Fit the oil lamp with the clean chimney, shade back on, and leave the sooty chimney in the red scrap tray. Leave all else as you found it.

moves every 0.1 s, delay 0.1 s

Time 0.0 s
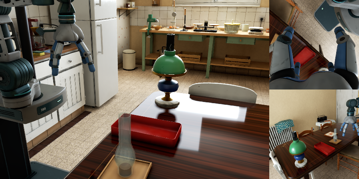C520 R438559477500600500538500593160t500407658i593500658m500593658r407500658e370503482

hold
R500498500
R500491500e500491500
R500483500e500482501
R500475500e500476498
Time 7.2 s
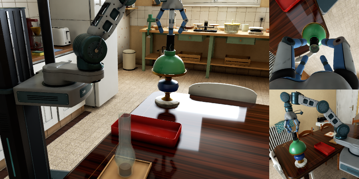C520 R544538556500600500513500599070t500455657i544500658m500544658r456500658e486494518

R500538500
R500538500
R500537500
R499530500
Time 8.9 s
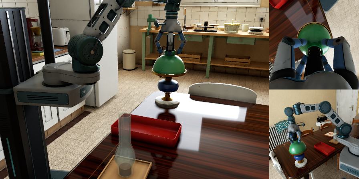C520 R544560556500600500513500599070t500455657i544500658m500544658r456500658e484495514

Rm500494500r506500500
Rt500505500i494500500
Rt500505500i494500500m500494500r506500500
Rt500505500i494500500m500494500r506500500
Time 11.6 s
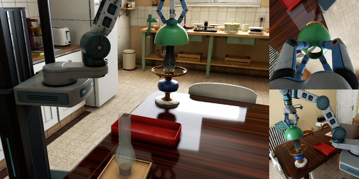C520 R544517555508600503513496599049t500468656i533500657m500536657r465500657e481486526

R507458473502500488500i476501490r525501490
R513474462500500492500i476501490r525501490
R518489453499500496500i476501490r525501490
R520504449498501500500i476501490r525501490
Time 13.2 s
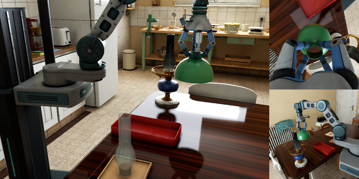C520 R564558504500600500512500599049t500468656i533500657m500536657r465500657e492492502

R502555494i476502490r525502490
R501556497i476502490r525502490
R501556498i476502490r525502490
R500554499i476503490r525503490
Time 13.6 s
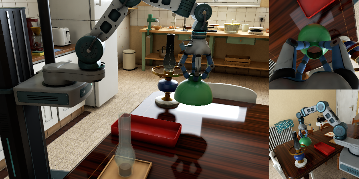C520 R565582502500600500512500599049t500468656i533500657m500536657r465500657e496495500

R500552500i476503490r525503490
R500543500i476503490m499475491r525503490
R500531500i476503490m499475491r525503490
R500516500i476503490r525503490
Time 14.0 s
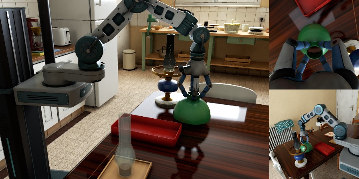C520 R565601501500600500512500599049t500468656i533500657m500536657r465500657e502501500

R500505501i476503490m499475490r525503490
Ri476503490m499475490r525503490
Ri476503490m499475490r525503490
Ri476503490m499475490r525503490
R500499500i476503490m499475490r525503490
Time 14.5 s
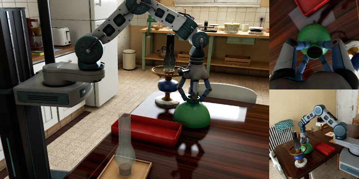C520 R565603502500600500512500599049t500468656i533500657m500536658r465500657e502501500

R500501500i476503490m499475490r525503490
R500503500t500512496i476503490m499475490r525503490
R500504500i476503490m499475490r525503490
R499504500i476503490m499475490r525503490
R499504500i476503490m499475490r525503490
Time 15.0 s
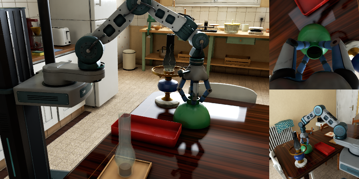C520 R565604502500600500512500599049t500468656i533500657m500536658r465500657e503502500

R499503500i476503490m499475490r525503490
R500502500i476503490m499475490r525503490
R500499500i476503489m499475490r525503490
Ri476503490m499475490r525503490
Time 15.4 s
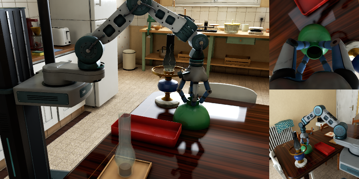C520 R565605502500600500512500599049t500468656i533500657m500536657r465500657e503502500

Ri476503490m499475490r525504490
Ri476504490m499475490r525504490
Ri476504490m499475490r525504490
Ri476504490m499475490r525504490
R500500500t500506498i487502496m499487496r513502496
Rt500499500i501500500m500499500r501500500
Rt500498500i502500500m500502500r498500500
Rt500496500i504500500m500504500r496500500
Rt500491500i508500500m500508500r492500500
Rt500491501i509500500m500508500r492500500
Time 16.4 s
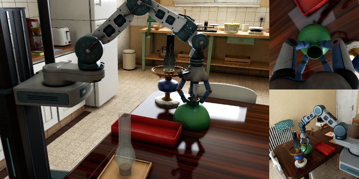C520 R565605502500600500512500599056t500465657i537500657m500539658r462500658e503502500

Ri506500500m500504500r496500500
hold
R500494499m500499500
R500484499
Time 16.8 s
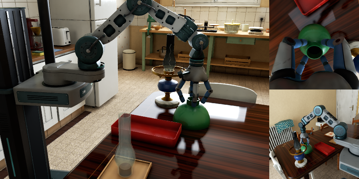C520 R565605502500600500512500599069t500457658i544500658m500545658r456500658e503502500

R500470500
R500457501
R499448503
R498444505
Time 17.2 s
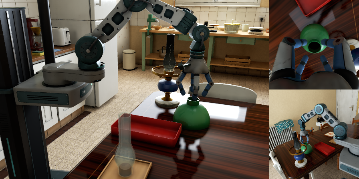C520 R565591502501600500512500599069t500457658i544500658m500544658r456500658e497496500

R497443507
R496443510
R495444514
R493445519
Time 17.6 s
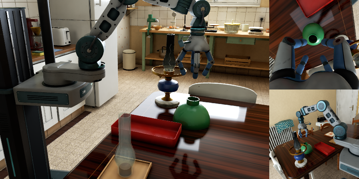C520 R563567505501600500513500599069t500457658i544500658m500544658r456500658e491491503

R491448523
R489451529
R487456534
R485461540500500501500
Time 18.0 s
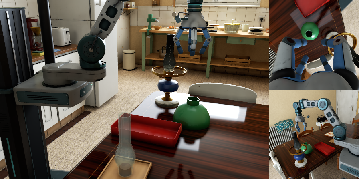C520 R559546515501600500513500599069t500457658i544500658m500544658r456500658e487489508

R484468545
R482475548
R481482552
R480488553
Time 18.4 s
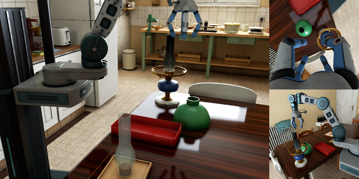C520 R552533534501600500513500599069t500457658i544500658m500544658r456500658e484487518

R481493549
R484498542
R489500530
R494501516
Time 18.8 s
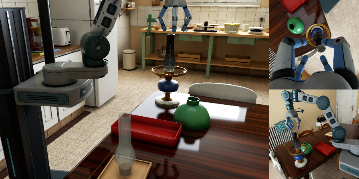C520 R545531553500600500513500599069t500457658i544500658m500544658r456500658e481487526

R497500506
R499500501
R500500501
hold
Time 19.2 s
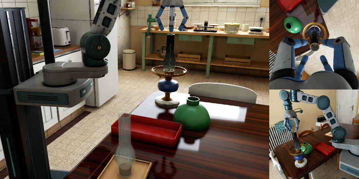C520 R544531556500600500513500599069t500457658i544500658m500544658r456500658e481486527

hold
hold
R500508500t500505500i495500500m500494500r506500500
R500517500
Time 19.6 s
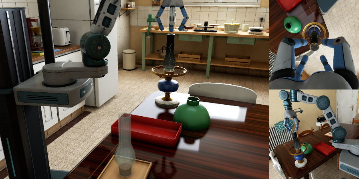C520 R544531556500600500513500599068t500457658i544500658m500544658r456500658e481486526

R500527500t500505500i495500500m500494500r506500500
R500533500t500502499m500498499r502500499
R500536501t500506499i492500498m500492498r508500498
R499534500t500501500i499500500m500499500r501500500
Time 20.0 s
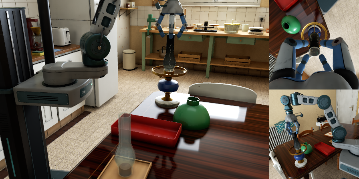C520 R544543556500600500513500599057t500462657i539500658m500538657r462500657e480486525

R499528500t500505499i491500498m500491498r509500498
R500520500t500499501i501500501m500502501r498500501
R500510500
hold
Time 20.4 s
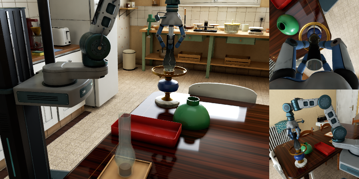C520 R544554556500600500513500599049t500465657i533500657m500533657r467500657e479486524

Rt500499500
hold
hold
Rt500505500i495500500m500495500r505500500
R500500500
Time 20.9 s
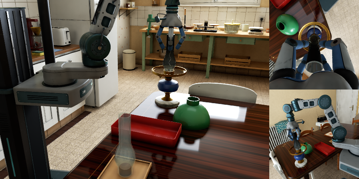C520 R544554556500600500513500599052t500465658i535500658m500536658r465500658e479486524

Rt500505500i495500500m500495500r505500500
Rt500505500i495500500m500495500r505500500
Rt500505500i495500500m500495500r505500500
Rt500505500i495500500m500495500r505500500
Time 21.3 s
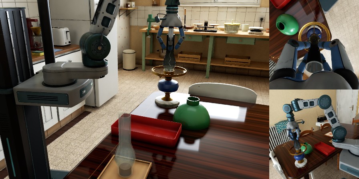C520 R544554556500600500513500599039t500472658i529500658m500529658r471500658e479486524

Rt500505500i495500500m500495500r505500500
Rt500505500i499500500m500495500r501500500
Rt500502498i496500498m500496498r504500498
Rt500506497i489500495m500489495r511500495
Rt500511495i482500492m500483492r518500492
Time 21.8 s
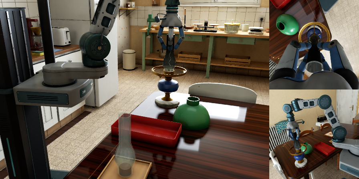C520 R544554556500600500513500599033t500474658i527500658m500526658r473500658e479486524

Rt500512494i481500491m500482491r519500491
R500494500t500511495
R500484500r518500492
R499472498m500482492
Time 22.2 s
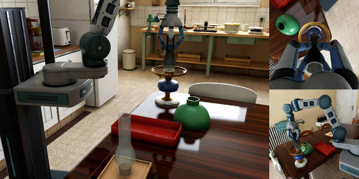C520 R544553556500600500513500599031t500476657i526500657m500525657r474500657e479486524

R497462494e500500494
R493464484e497499485
R489475470
R485489459
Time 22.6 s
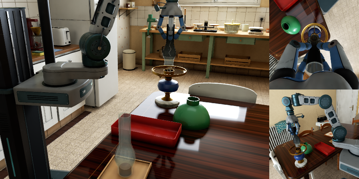C520 R542539552500600500513500599031t500476657i526500657m500525657r474500657e477485519

R481502452
R480512449
R480518448
R480521450
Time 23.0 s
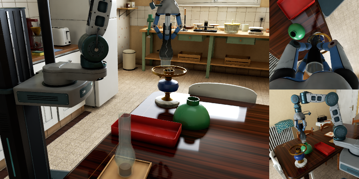C520 R535541532500600500513500599031t500476657i526500657m500525657r474500657e465481505

R480523452
R481526452
R481527452
R482528453
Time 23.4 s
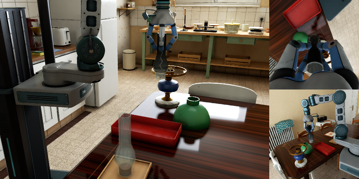C520 R527551512500600500513500599031t500476657i526500657m500525657r474500657e455480495

R482529454
R482531455
R483533457
R483535458
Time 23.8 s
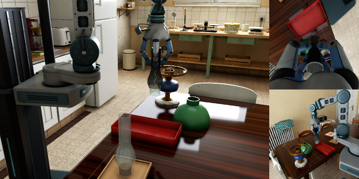C520 R519564493500600500512500599031t500476657i526500657m500525657r474500657e449480489

R484537460
R486540465
R489543472
R492540481
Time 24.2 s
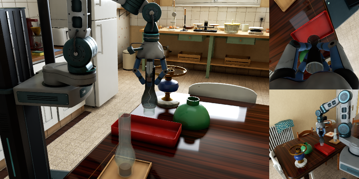C520 R513580477500600500512500599031t500476657i526500657m500525657r474500657e451481484

R496532491
R499520497e511502493
R500509500
hold
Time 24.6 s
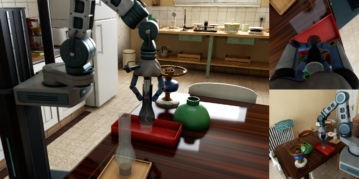C520 R512592473500600500512500599031t500476657i526500657m500525657r474500657e456481481

hold
hold
hold
hold
R500500500
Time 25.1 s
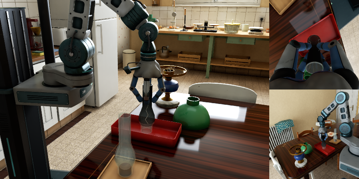C520 R512592474500600500513500599031t500476657i526500657m500525657r474500657e456481481

R500502500
R500504500
R500505500
R500505500
R500505500
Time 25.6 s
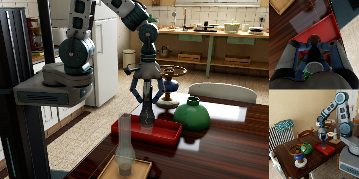C520 R512594474500600500513500599031t500476657i526500657m500525657r474500657e458482481

R500505500
R500500500
hold
R500500500
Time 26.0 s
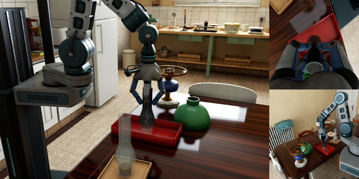C520 R512595473500600500513500599031t500476657i525500657m500525657r474500657e458482481

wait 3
Rt500509497i484500493m500483492r516500493
Rt500504498i493500497m500492497r508500497
Rt500499500i501500500m500501500r499500500
Rt500498500i503500500m500503500r497500500
Rt500496500i504500500m500505500r495500500
Rt500489500i511500500m500511500r489500500
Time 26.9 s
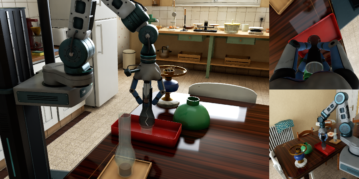C520 R512595473500600500513500599035t500474657i528500657m500528657r472500657e458482481

Rt500489500
Rt500492500i507500500m500507500r494500500
Rr498500500
hold
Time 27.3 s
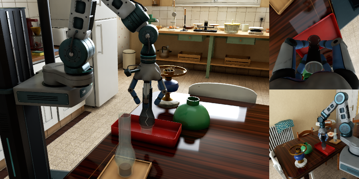C520 R512595474500600500513500599056t500462657i537500657m500538657r463500657e458482481

hold
R500493500
R500484500
R500473500
R500464500
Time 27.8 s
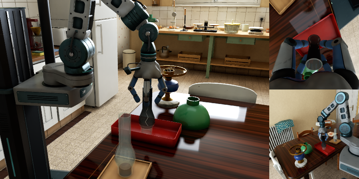C520 R512590474500600500513500599056t500462657i538500657m500538657r463500657e454481481

R500458500
R499455499
R497456492
R495459482
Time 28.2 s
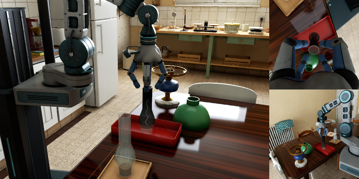C520 R511573473501600500513500599056t500462657i538500657m500538657r463500657e444480482

R491467470
R487476460
R484487453
R483496450
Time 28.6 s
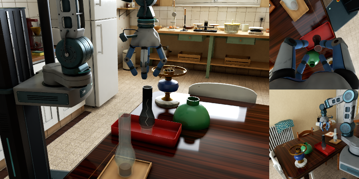C520 R507560460501600500513500599057t500462657i538500657m500538657r463500657e439480479

R483503450
R483506450
R483509450
R484512451
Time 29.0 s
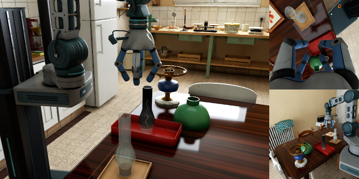C520 R500561439500600500512500599057t500462657i538500657m500538657r463500657e439480473

R484514452
R484514453
R486514458
R488512465
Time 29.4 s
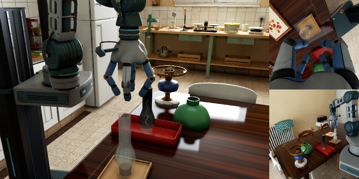C520 R494567419500600501512499599057t500462657i538500657m500538657r463500657e442482463

R493508477
R496504488
R499502496
hold
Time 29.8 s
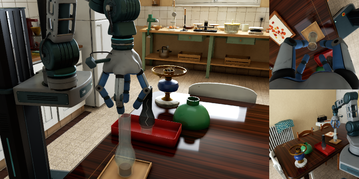C520 R491570411500600500513500599057t500462657i538500657m500538657r463500657e442483459

R500500500
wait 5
R500500501
hold
hold
hold
